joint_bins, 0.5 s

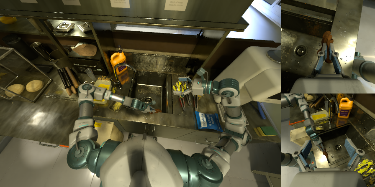R joints 55 54 -16 126 -75 75 -6, 413 -151 1232, 30 83 -47, 94 -35 -1, 96. L joints 86 31 -111 121 -128 32 30, 377 -62 902, 15 -67 -73, -98 -22 0, 5. Torso joints 378. Base. Camera 72 8 1667, 51 7 -86, 13 -99 0

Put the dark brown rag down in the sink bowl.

129 128 128 128 128 128 129 255 160 88 117 50 238 146 65 18 127 128 128 128
